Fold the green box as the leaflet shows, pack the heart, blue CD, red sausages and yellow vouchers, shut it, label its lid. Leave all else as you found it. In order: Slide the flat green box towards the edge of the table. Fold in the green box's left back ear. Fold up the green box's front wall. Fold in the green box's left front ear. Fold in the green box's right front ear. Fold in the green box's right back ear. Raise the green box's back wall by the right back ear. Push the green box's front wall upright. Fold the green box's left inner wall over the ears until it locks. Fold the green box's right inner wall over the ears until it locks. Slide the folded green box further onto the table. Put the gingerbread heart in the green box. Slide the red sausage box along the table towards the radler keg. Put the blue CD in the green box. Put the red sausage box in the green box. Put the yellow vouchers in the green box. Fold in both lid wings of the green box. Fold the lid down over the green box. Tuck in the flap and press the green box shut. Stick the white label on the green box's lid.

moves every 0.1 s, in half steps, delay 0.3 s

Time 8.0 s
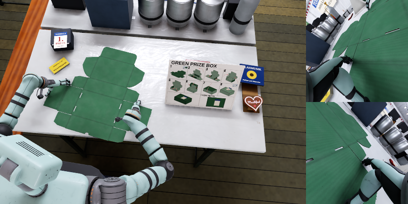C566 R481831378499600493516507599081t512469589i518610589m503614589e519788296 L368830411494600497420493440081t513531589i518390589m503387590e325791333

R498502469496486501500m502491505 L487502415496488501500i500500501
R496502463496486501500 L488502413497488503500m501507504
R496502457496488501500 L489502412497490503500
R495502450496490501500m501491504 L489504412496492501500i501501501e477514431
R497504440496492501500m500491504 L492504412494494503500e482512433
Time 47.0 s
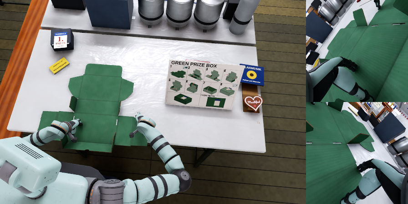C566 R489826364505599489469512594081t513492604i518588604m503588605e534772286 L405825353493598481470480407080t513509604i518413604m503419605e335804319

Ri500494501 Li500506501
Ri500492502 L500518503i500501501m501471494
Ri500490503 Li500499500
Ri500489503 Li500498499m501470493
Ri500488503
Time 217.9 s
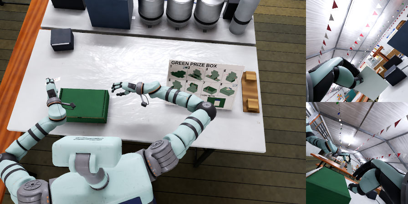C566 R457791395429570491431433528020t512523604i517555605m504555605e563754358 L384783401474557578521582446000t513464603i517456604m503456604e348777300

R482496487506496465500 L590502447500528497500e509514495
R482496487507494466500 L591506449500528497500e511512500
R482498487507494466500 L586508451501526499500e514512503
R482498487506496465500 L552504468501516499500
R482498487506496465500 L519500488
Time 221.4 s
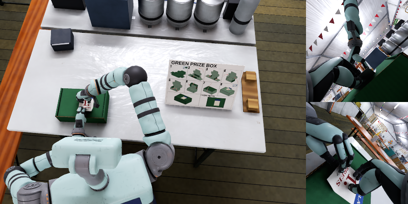C566 R416807388500600501401499513020t512522604i517555605m503554605e487710372 L417805376499557582506582443000t512466604i518458604m503456605e354791289

Rt501504500i500498500m500500501 L500496500t502491497i499505498m500503498
Rt501511497i500494498m500498499 L500488503t501497499i500502499m500501499
Rt501513497i500493498m500497499 L501480501t500501500i500499500m500499500
Rt501510498i500495499 L502480496t500501500m500499500
Rt501509498m500499500 L500484489t500500499i500497500m500497500
L498486480t501499499i500497500m500497500
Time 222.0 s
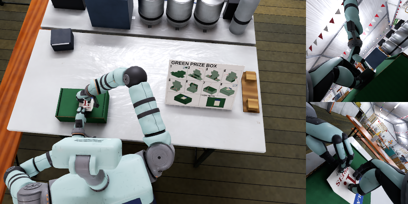C566 R417807389500600500401500513017t513523604i518552604m504554604e487710372 L417804376499557582506582443000t512467605i518457604m503456605e354791290

Rt500506499i500501500 L497484473t501501498i500493500m500493500
Rt499503500i500503501m500502501 L498484469t502503498i500490501m500491500
Rt497499501m500502502 L500486470t502502498i500491501
Rt496498502i500505502 L502486479t502500498
Rt494497502i500506502m500503502 L503488486
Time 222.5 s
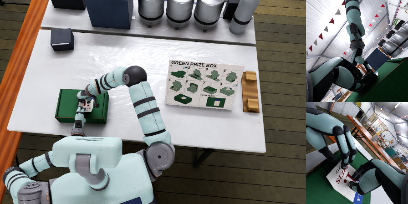C566 R416807388500600500401500513009t517528602i518547603m504551603e487710372 L417802373499557582506582443013t511477606i518452604m503451605e353791287

Rt494496502 Lt503496498
Lt503495498
Ri500506502 Lt501497499
Rt494495502 Lt499499501
Rt494494502 L500502506
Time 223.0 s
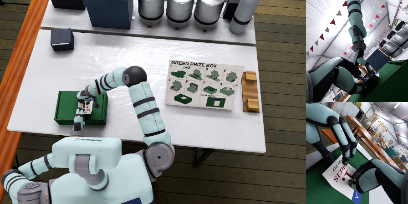C566 R416807388500600500401500513008t519529603i518548603m504551603e487710372 L417801370499557582506582443021t513478604i518445605m503445605e352791285

L500502508t499500501e500496508
hold
hold
hold
R497496514499494499500m500503502 L482468481
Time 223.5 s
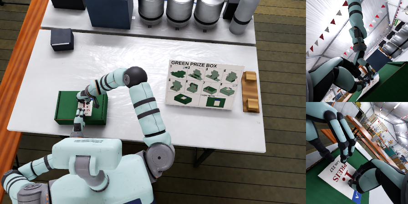C566 R416807388500600500401500513008t519529603i517548603m504551603e487711372 L417801370499557582506582443019t513477604i518445605m503445605e352790286

R492476524499492499500 L459436462
R492484521501494501500t497497501i500504501m500503501 L442428466e442444466
R500504508t499498500i500502500 L432432479e438428471
R504520499 L424434488e439418466
R503522494 L427440494e448418467
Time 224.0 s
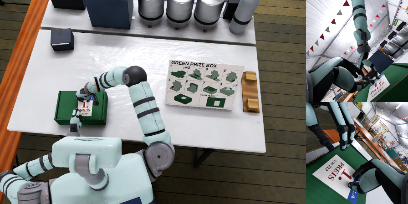C566 R415805392500600499400500509017t513524604i518554605m504554605e487711372 L411793366500558582506581442019t513477604i518445605m503445605e344784281

R503498486 L456464500e471448480
R504472472499500499500m500501501
R502464449 L500498503
R505474425
R505488425 L503496494
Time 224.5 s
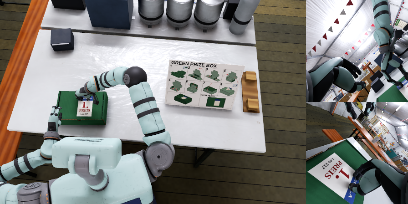C566 R415806390500600500400500509020t513523604i518555605m504555605e487709371 L394779363500557582506582443019t513477604i518445605m503445605e333768274

R504500442
R501518469
R502530490
R503534500
R503526500
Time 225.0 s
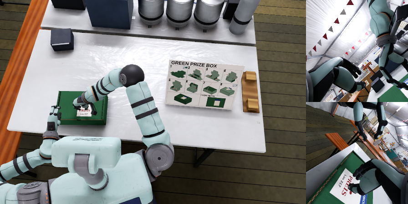C566 R415802374500600500400500509021t513523604i518555605m504556606e484703368 L394779363499557582506582443019t513477604i518445605m503445605e333768274

R510480499
R518442499
R535422506
R555426507
R573442509
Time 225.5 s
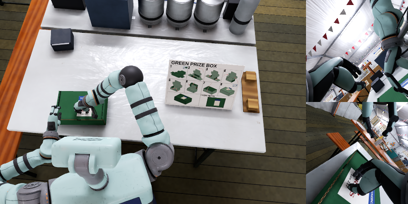C566 R416804374500600500400500509021t513523604i518555605m504556606e486701368 L394780363499557582506582443019t513477604i518445605m503445605e333768274

R587458512
R593464512
R593464512
R593464512
R586468511e584486482
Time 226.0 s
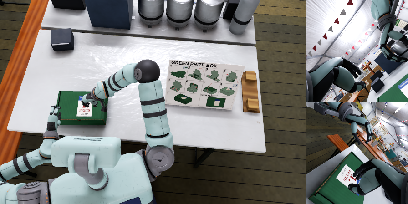C566 R434788377500600500400500509021t513523604i518555605m504556606e507689366 L394780363500557582506582443019t513477604i518445605m503445605e333768274

R554480505
hold
hold
hold
R501496499
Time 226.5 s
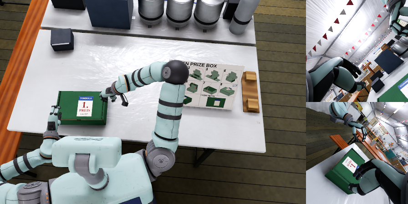C566 R453781379499600500400499509021t513523604i518555605m504556606e524685362 L395779363499557582506582443019t513477604i518445605m503445605e333768274

hold
L504496496
L503496494
L503496494
hold
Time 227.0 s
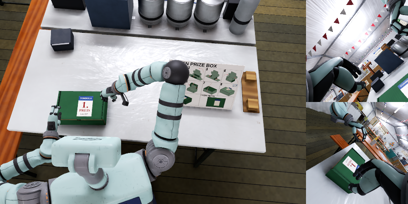C566 R453781380500600500400500509021t513523604i518555605m504556606e524685362 L394780364499557582506582443019t513477604i518445605m503445605e333768274

hold
hold
L501496499
hold
hold
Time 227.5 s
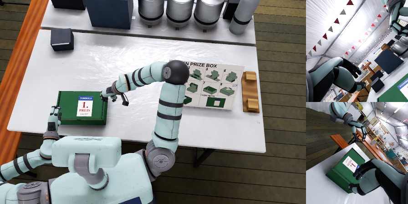C566 R453781380500600500400500509021t513523604i518555605m504556606e524685362 L395779363499557582506582443019t513477604i518445605m503445605e333768274

hold
hold
hold
hold
hold
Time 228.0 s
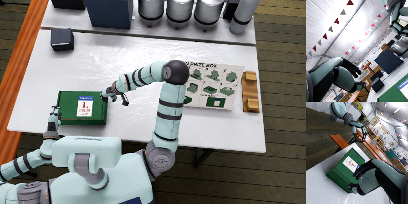C566 R453781380500600500400500509021t513523604i518555605m504556606e524685362 L395779363499557582506582443019t513477604i518445605m503445605e333768274

done
